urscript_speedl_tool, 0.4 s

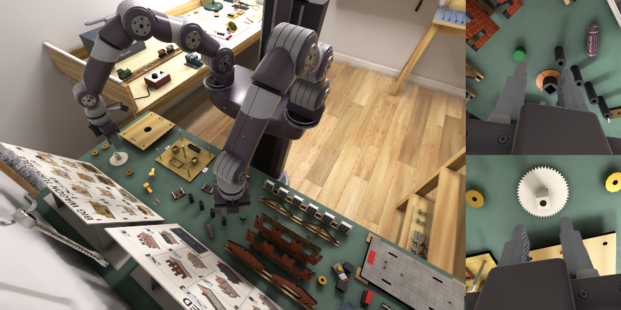R -450 659 601, 1 100 0, -77 1 64, 36. L 2 635 309, 2 100 2, -100 2 -7, 36. Base. Camera 1508, 1 77 64, 100 -1 0

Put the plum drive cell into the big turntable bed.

speedl(in_tool([0.028, 0.003, 0.029, -0.02, 0.00, 0.05]), a=5) # right
rq_move(165) # right
speedl(in_tool([0.031, 0.157, 0.091, 0.00, 0.00, -0.66]), a=5) # left
rq_move(168) # left
set_base([0.000, 0.000, 0.000])
